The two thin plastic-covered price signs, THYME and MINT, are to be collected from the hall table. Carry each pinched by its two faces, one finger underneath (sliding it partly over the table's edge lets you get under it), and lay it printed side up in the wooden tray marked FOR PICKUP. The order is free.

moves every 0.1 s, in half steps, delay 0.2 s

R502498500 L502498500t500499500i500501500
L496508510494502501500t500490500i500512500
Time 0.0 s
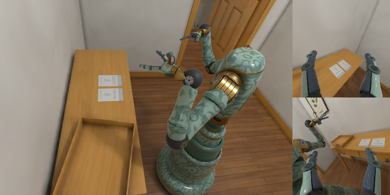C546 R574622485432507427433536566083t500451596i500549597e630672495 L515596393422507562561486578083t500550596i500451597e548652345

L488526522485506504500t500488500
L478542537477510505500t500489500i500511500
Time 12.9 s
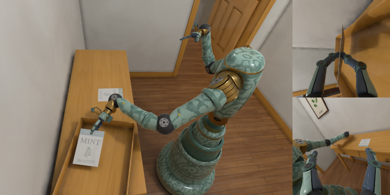C546 R573622485432507427433536566083t500450596i500549597e630672495 L462673356454534418502593537000t500502596i500496596e538653362

L501536506537500498500
L505532509535500497500
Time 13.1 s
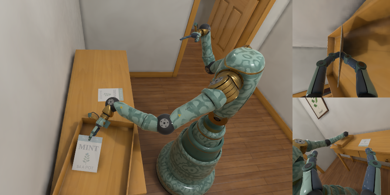C546 R573622484432507427433536566083t500450596i500549597e630672495 L461678354455545423503587549000t500502596i500496596e538654362

L505524509529502498500
L503518509522502499500t500490495i500515492
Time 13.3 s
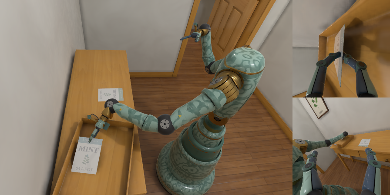C546 R573622485432507427433536566083t500450596i500549597e630672495 L461683355455555430504580560000t500503596i500496596e539654362

L503510505512500500500t500495498i500505498
Lt500499499i500499500
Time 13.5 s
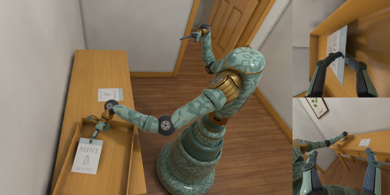C546 R574622484432507427433536566083t500450596i500549597e630672495 L461685356455562436504574568000t500505597i500496596e540655361

L502498500502500500500t500501499i500497500
Lt500503499i500496500
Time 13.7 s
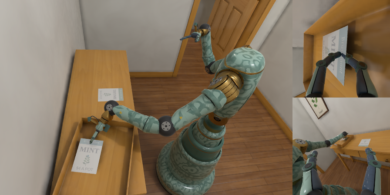C546 R573622485432507427433536566083t500450596i500549597e630672495 L461686357455564437504571570000t500506597i500495597e540655361

Lt500510499i500490500
hold
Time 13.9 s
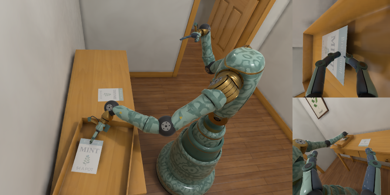C546 R573622485432507427433536566083t500450596i500549597e630672495 L461686357455564438504571570002t500506597i500493597e540655362

Lt500506500i500494500
hold
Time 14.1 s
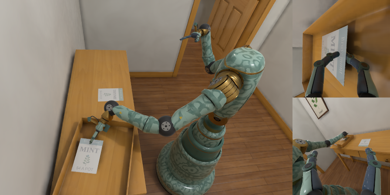C546 R573622484432507427433536566083t500450596i500549597e630672495 L461686357455564438504571570012t500512596i500489597e540655361

hold
hold
